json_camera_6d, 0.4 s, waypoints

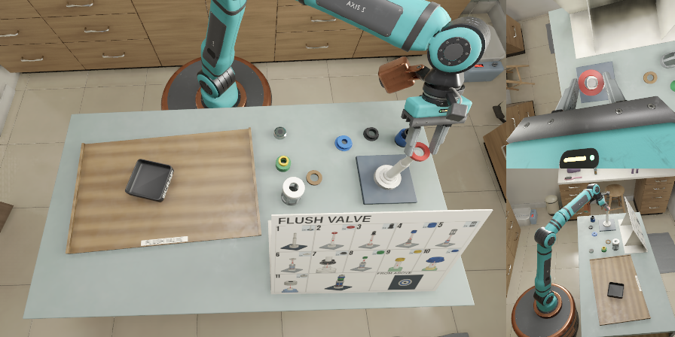R 384 -45 647, 6 80 60, -100 7 0, 45. Base. Camera 1688, -3 -37 -93
{"arm": {"position": [0.384, -0.045, 0.647], "rotation": [0.046, 0.600, -0.798, -0.997, 0.074, -0.001], "gripper": 0.045}, "base": [0.000, 0.000, 0.000]}

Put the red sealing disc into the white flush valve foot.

{"arm": {"position": [0.386, -0.011, 0.735], "rotation": [0.046, 0.601, -0.798, -0.997, 0.074, -0.002], "gripper": 0.035}, "base": [0.000, 0.000, 0.000]}
